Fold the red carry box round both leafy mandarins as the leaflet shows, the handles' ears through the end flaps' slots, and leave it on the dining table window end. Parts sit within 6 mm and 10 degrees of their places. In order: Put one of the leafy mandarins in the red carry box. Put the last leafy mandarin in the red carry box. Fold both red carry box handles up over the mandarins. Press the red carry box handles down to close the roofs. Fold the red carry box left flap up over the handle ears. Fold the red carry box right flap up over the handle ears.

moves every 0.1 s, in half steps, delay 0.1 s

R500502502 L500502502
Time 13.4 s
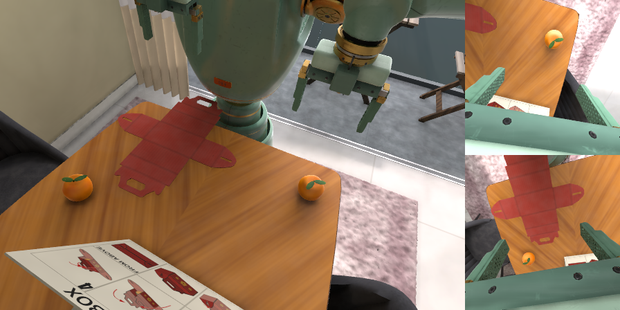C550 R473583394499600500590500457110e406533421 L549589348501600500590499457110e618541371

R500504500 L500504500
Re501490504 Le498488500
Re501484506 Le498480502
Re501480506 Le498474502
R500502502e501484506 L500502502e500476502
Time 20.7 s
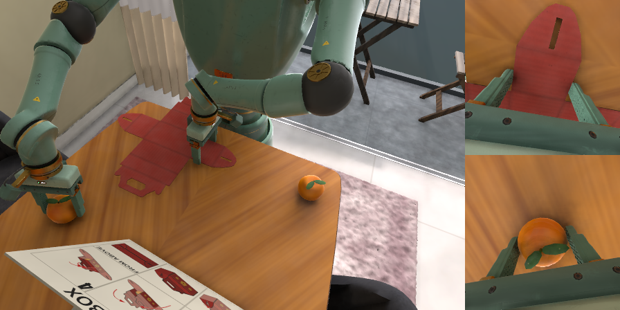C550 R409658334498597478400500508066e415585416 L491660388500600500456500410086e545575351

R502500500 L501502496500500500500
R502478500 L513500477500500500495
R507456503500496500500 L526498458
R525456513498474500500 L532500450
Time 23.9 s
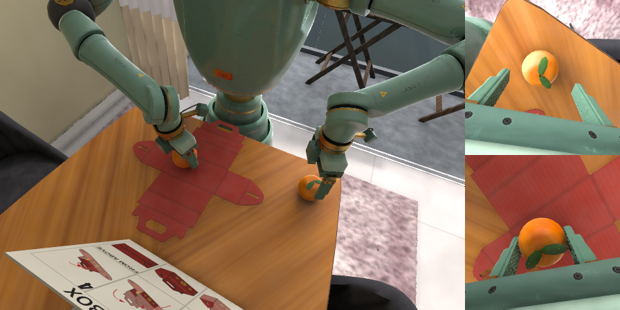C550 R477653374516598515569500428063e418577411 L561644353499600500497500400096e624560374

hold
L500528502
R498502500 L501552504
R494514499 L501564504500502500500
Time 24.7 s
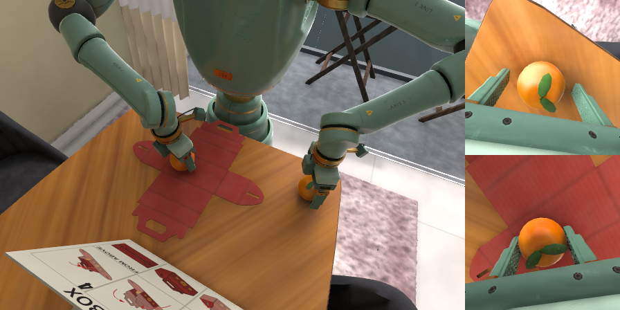C550 R475656374516598515569500428063e417579412 L561656354500600500495500400096e619563369

L500504500
hold
R500502502500500500518 L500502500500500500465
hold
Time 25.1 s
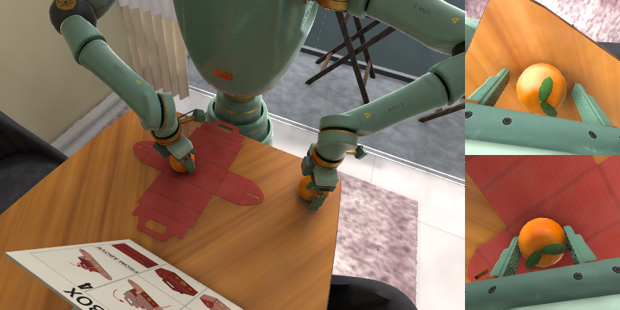C550 R475657374516598515569500428063e418580412 L561658354500600500496500400096e619564369

hold
hold
R500494500500500500514 L498498502
R500460500 L494474501
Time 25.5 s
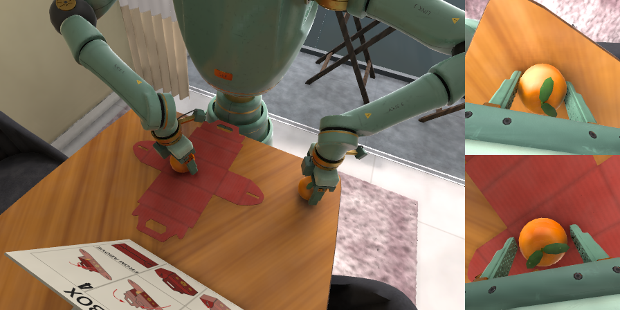C550 R475657374516598515569500428081e418580412 L561658354500600500496500400064e619564369

R498424502500500500505 L484452503500502500500
R494430511500510502500 L455460510500516500500
R490456519501520504500 L421482515500530500500
R482482528499530506500 L401498515500536500500
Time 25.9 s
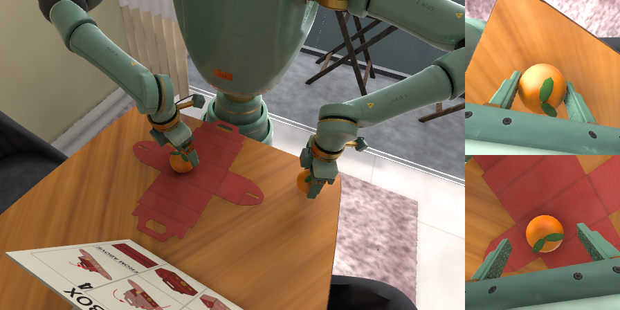C550 R475645375516598514567500426100e414572412 L557651355500600500491500400063e619562368

R479496535499536506503e461500529 L395504516500538500500e406502434
R478502540499538506500e464508530 L394506519500540500500e397500438
R477506538500536508500 L394506519500538500500
R479508537500538508500 L392506519500538500500
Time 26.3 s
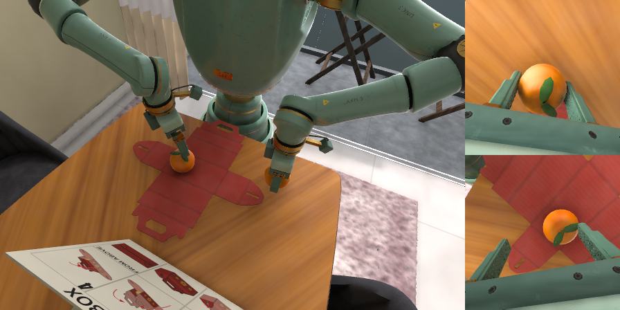C550 R471643380515598511550502413103e407573418 L538651358500600500467500405063e599563355

R479508537500538508500 L392506519500538502500
R479506537500538508500 L394506519500538502500
R479506537500536508503 L394504519500538502500
R479508537500536508500 L394504519500538502500
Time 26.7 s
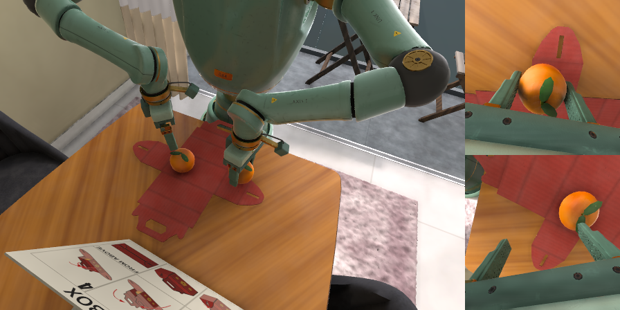C550 R466644389511599506520503402103e401574423 L513652362500600500439501420063e576566348

R477508538499538506500 L402506519500536502500
R477506538499538506500 L437504511498522500500
R479506535500536508500 L478502505498508500500
R481506537500536508500 L500500498
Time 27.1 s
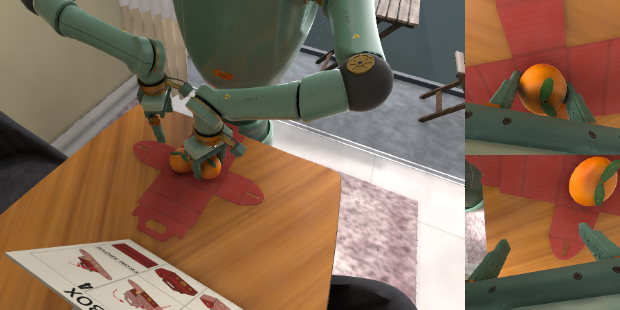C550 R462645397507600502492503400106e396576429 L494653366501600500422501437063e557569348

R479506537500538508504
R477506538500538508500
R479506535500534508500
R489504523499520504500
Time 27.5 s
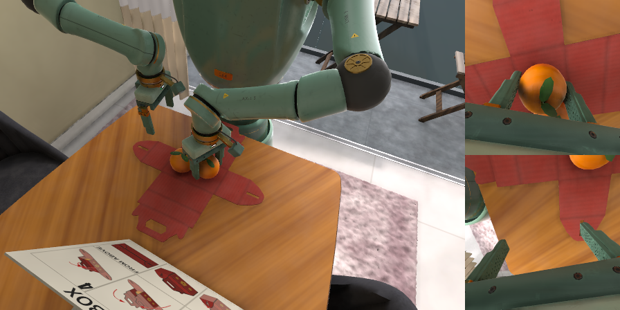C550 R458645404503600501468501405110e392577435 L493653366500600500422500438063e557569348

hold
hold
hold
hold
hold
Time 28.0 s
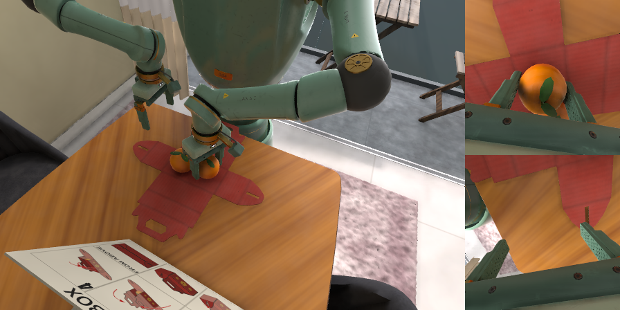C550 R456646407500600500457500410110e391577437 L493653366500600500422500437063e557569348

L502516500
L502530500
L502526502
L500516500500500500519
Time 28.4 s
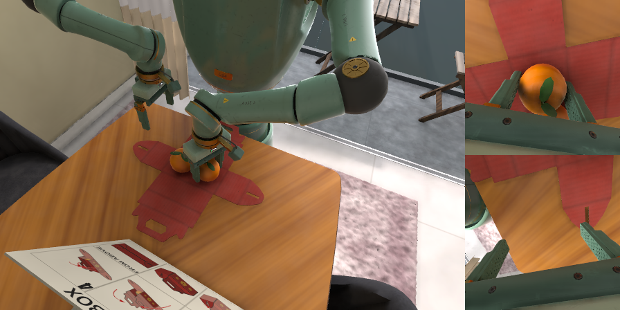C550 R456646407500600500457500410110e391577437 L494657366500600500422500437063e557571348

hold
L500504502
hold
L500494502500500500514
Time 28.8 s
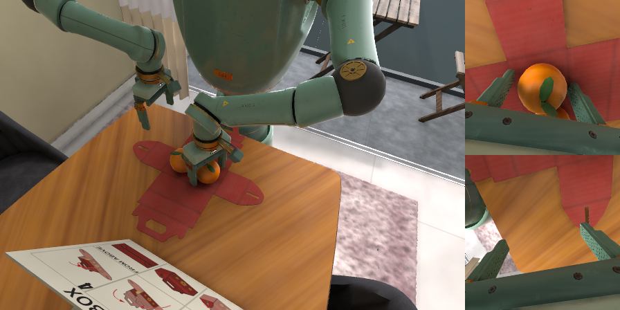C550 R456646407500600500457500410110e391577437 L494658365500600500422500437082e556572348

L500458502
L497422497500498500506
L486428481500490500500
R508504500 L471454461502480500503
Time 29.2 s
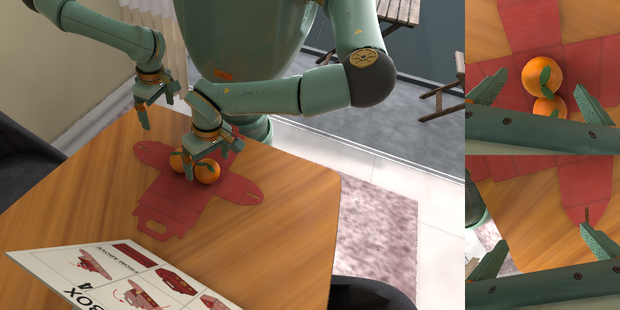C550 R456646407500600500457500410110e391577437 L493647365500600500423500436102e557567347

R546510503500502500500 L460480445504470499500
R587514504498504502500 L453496434503464497503
R610514505 L452506430502462498500
R615514504498502500500 L451510431502464500500
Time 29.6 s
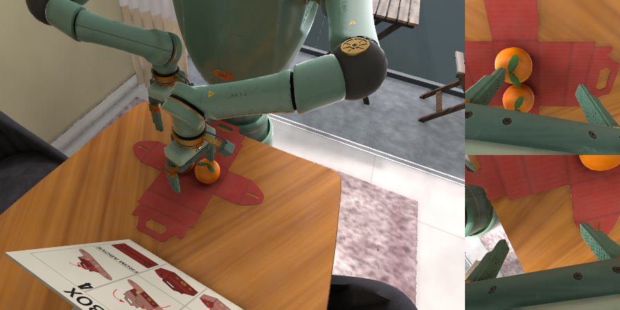C550 R468648408499600499455499411110e398581430 L484644353502600502439503421108e552563348

R614514506498502500500e599514426 L455524432500474500500
R610518505496502501500e603494427 L461542433500484500500
R587538504e585498449 L470562435
R558556504498502498500e562510473 L475572440498500502500
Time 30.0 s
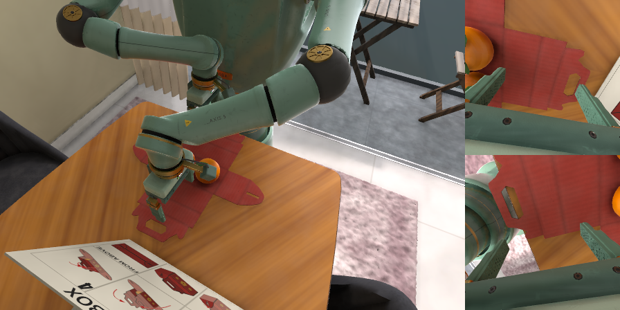C550 R491651408498600497454497411110e419585414 L475650338502600504454505411108e541568351

R527550502e532508487 L484558463
R508532500e511498496 L495534487496502501500
R500520500 L499522496
R500516502500500500500 L500516500
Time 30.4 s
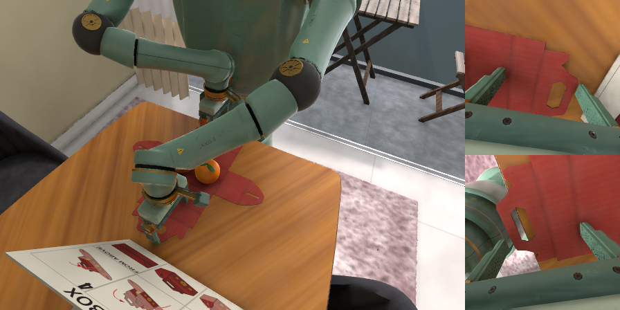C550 R496660408498600497453496412110e428587410 L473660331502600504453504412108e533578356

L500512500
R500506500
hold
L500508502
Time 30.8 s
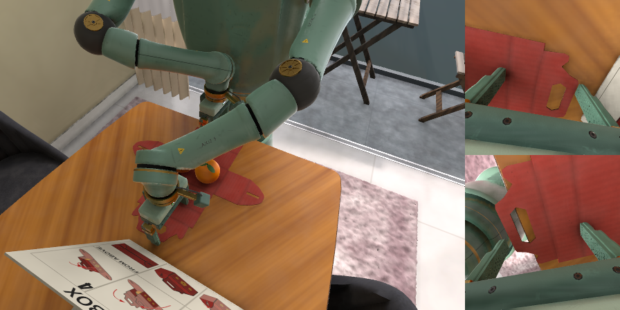C550 R496661409498600496453495412110e428587410 L473661331501600502453502412108e533578357

hold
R500506500
R500508500
R500510500
hold
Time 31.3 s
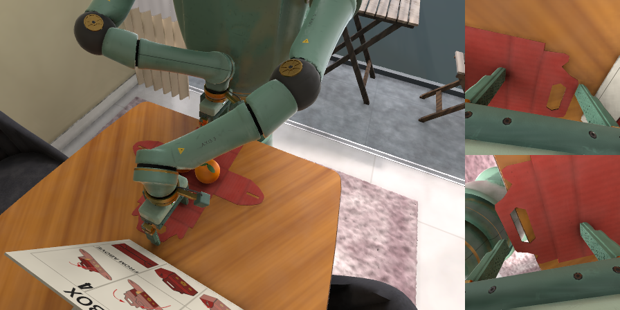C550 R496661409498600496453495412110e428587410 L473661331501600502453502412108e533578357

R500510500
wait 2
R496506493502500500500 L503504503
R493504487500500500500 L503502505
R493504485 L503502505
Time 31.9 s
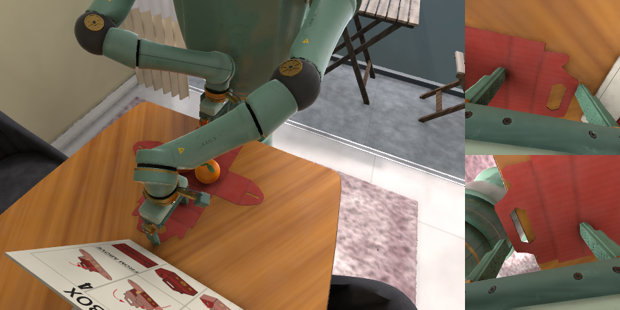C550 R496661409497600495453494412109e429587410 L473661331501600502453502412108e533578357

R496502493499498496500 L504502507504500501500
R497500495493498485500 L503500505509500514500
R497500495486498472500 L503500505516500527500
R496500493481500467500 L503500505519500533500
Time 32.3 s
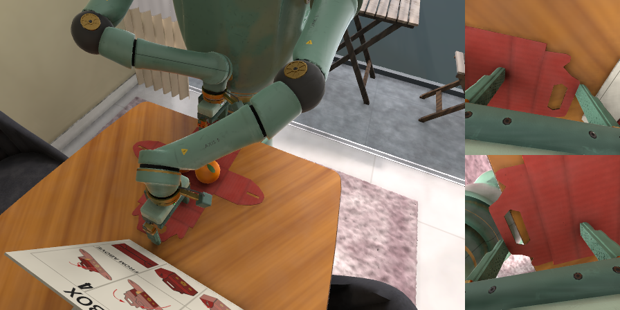C550 R495661407499600494454494411110e425587411 L473660332499600503453503412109e536578355

R494500493480500465500 L503500505522500534500
R494500491481500467500e434514555 L503500505520500535500e555514490
R500500490482500471500e462456504 L503500505517500531500
R498496492488500480500e490416463 L504496507515500521500
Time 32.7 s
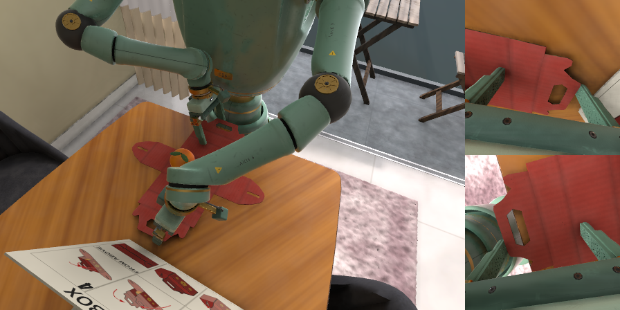C550 R495660407525595481454495411110e412592422 L473660332473595517453503412110e548582353

R496488493e501430465 L504490507
R494480491498500500500e500458482 L502484510504500501500
R496474491e498468490 L501478512504500499500
R498472488496498501500e496466491 L501474514504498499500
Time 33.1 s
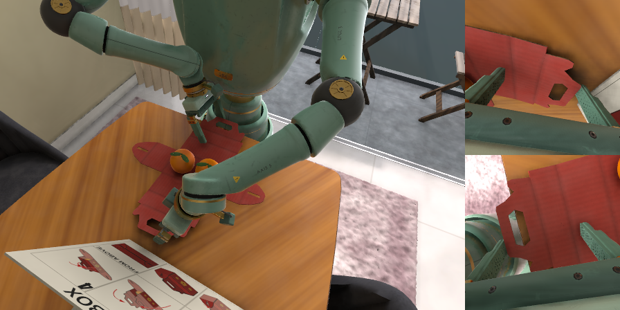C550 R495658406534591477455495411110e410580417 L474657332464591522454503411109e553583352

R497468486496498501500 L503470514
R495464487495498503500 L505468515505500497500
R495462485493500504500 L506462517511500496500
R492458483489502504500 L508456521515502493500
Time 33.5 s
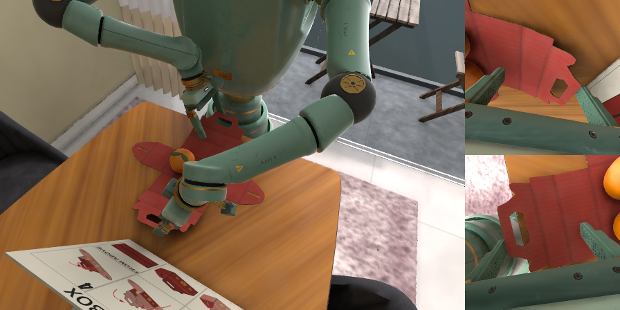C550 R495650405534591477457493410110e410574415 L474650334464590523456505410109e556579350

R491452477485502507500 L509450525517502492500
R488448474482500510500 L512448528519502492500
R487448470482500510500 L513450532521502492500
R485448466483500508500 L515450534519502494500
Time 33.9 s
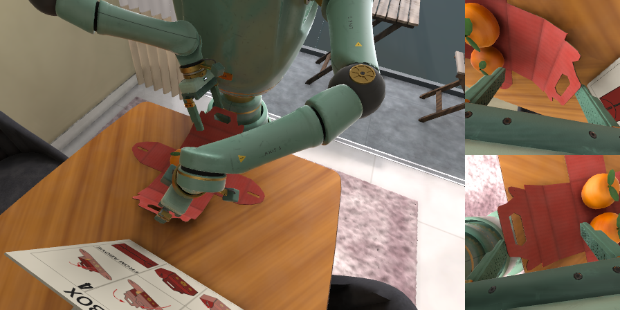C550 R493640401530590469458483411110e410566414 L476640338468589533457517411109e557574349

R484450464486502509500e501436496 L516450536518500496500
R483452461490502508500e502434500 L519452539515498501500
R481456457493502508500 L524452544514496507500
R477462452497502507500 L526460548511496512500
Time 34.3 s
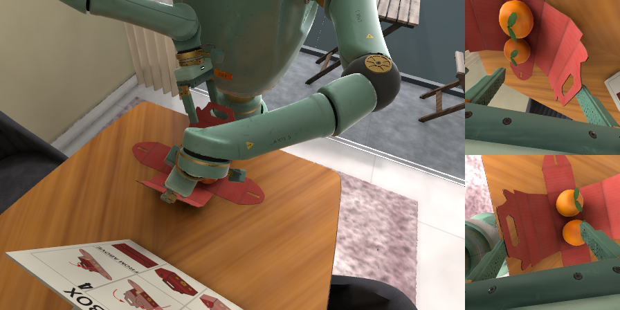C550 R490631394525588460459472413110e410554413 L479630344471586542458528414108e562569348

R477466448503502505500 L527466551507496515500e570486501
R476474446507502505500 L528474553506496517500
R475480442507502503500 L528478555504496518500
R472486436504502501500 L528484555503496516500
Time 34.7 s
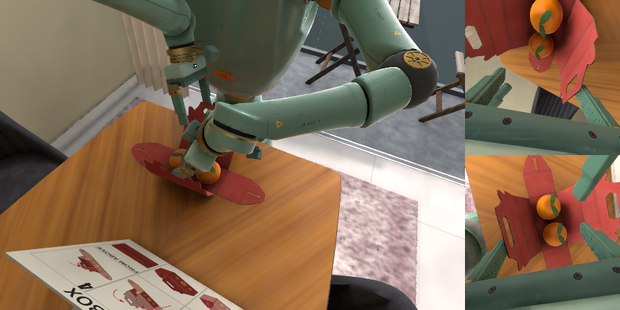C550 R485622384521589460459471414110e408546415 L484621355462580546458529414108e577567348

R467492429504500501500 L525492552503498514500
R472502445512500498500 L518504535494498511500
R486512472523500491500 L510516516480500512500
R496516493530502487500e502508498 L503520505472500514500
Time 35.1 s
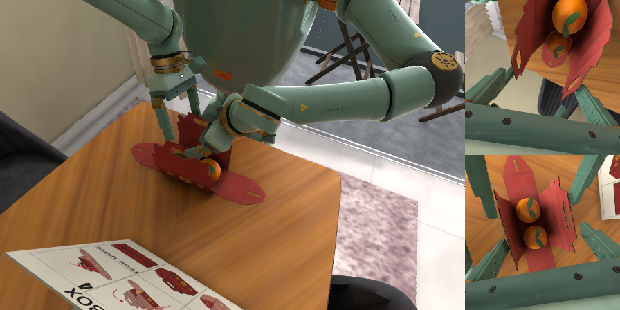C550 R478620369520592466458477412110e407545417 L490618366451575544457523413108e588569351

R500518498532502485500 L502522502468500515500
R500514498522500487500 L502518502478500511500
R500508500509500494500 L500510502491500504500
R500502500502500500500
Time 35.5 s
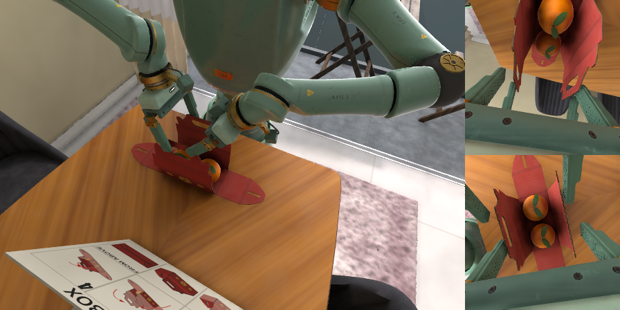C550 R478623367529595485456499410110e407549416 L491622367443576529455501410108e594570353

L500504502500500500460
L500502500500500500460
L500502500500500500460
L500502500500500500490
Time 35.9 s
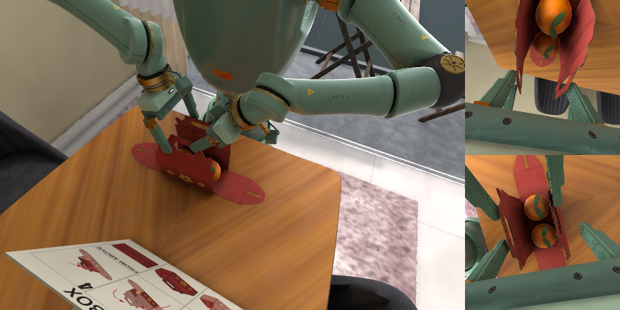C550 R478623367529595486456500410110e407549416 L491622367442576528456500410068e594571354

L500502502500500500490
L500502502500500498490
L500502502500500500490
L500502500500500500490
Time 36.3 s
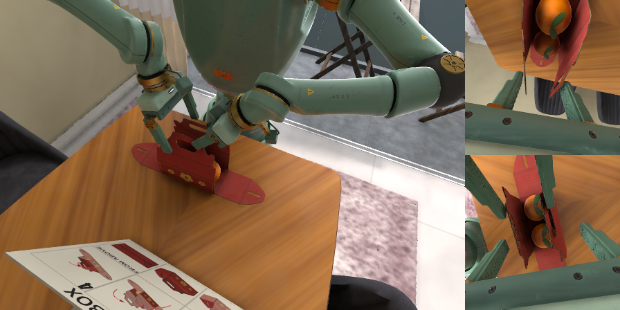C550 R478623367529595486456500410110e407549416 L491622367442577528456500410057e594570354

L500502500500500500490
L500502500500500500490
L500502502500500500490
hold
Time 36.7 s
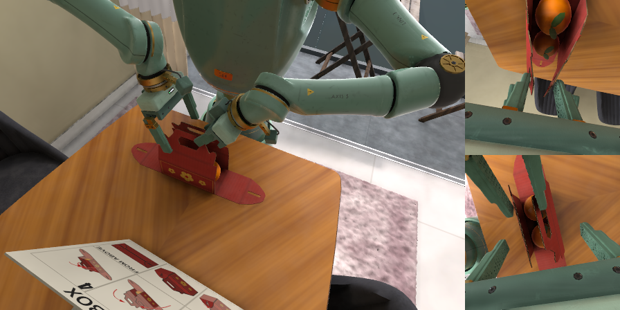C550 R478623367529595486456500410110e407549416 L490622367442577529456500410037e594571354

hold
R504512511
R508528527
R508542527
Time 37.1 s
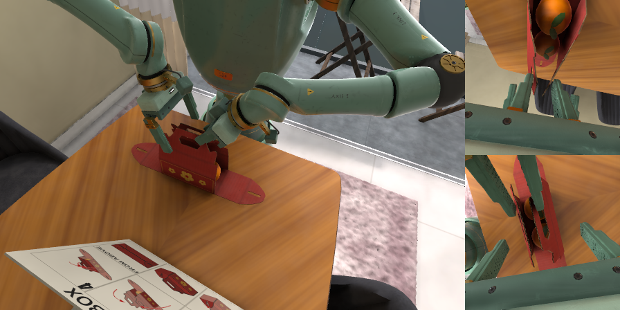C550 R478623367529595486456500410110e407550416 L491622367442577528456500410029e594571354

R503548514
R501538504 L500502500
R500520500
hold
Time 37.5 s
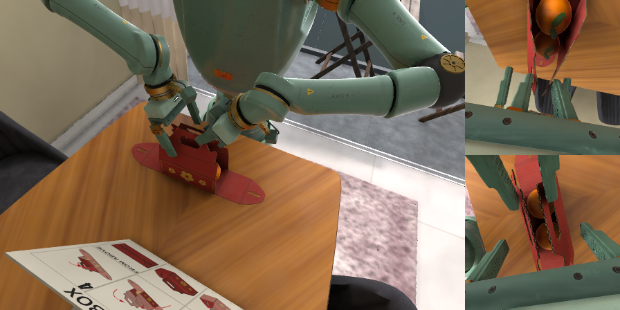C550 R479632372529595486457500410110e407554415 L491622367442577529456500410029e594571354

hold
R498502502500500500460
R496502499500496498460
R493502495498492498460
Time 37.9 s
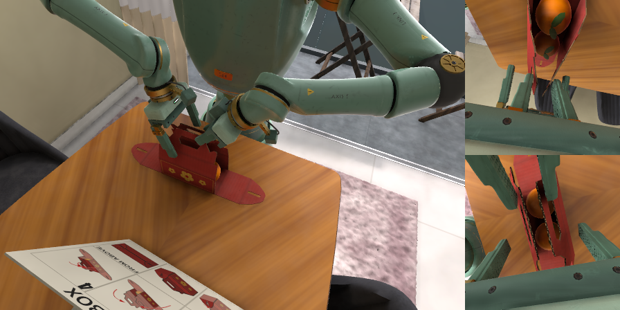C550 R479633372529595486457500410089e407555415 L490622367442577528456500410029e594571354

R495506495498494498460
R498508500500498500460
R500508502500500500490
R500510502500500500490
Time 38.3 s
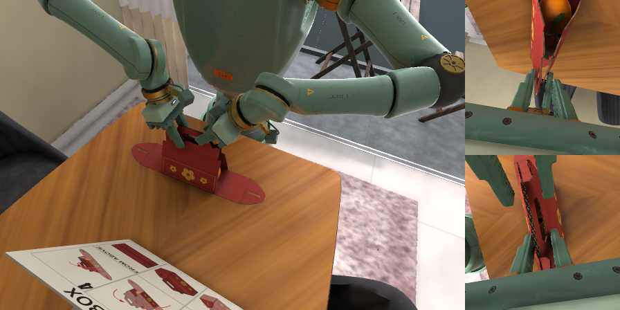C550 R478633371530594487460500408025e406556416 L491622367442577528456500410029e594571354

R500510500500500500490
R500504500500500500492
R500504500500500500492
R500504500500500500495
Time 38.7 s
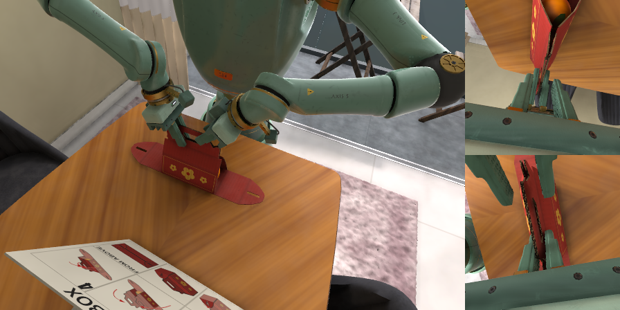C550 R478634371531594487460500408008e406556416 L491622367442577529456500410029e594571354

hold
hold
hold
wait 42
L508502498500500498500
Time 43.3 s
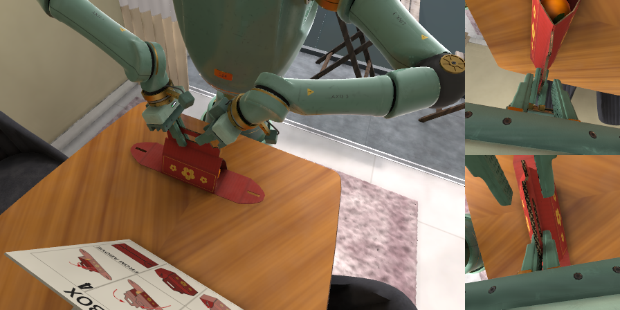C550 R478635371530594487460500408004e406556416 L490622367442577529456500410029e594571354

R500506502 L539504483496498489500
R500512502 L575508468489496478500
R500518502 L592514460486496472500
R500520502 L591522458487496470504e538466514
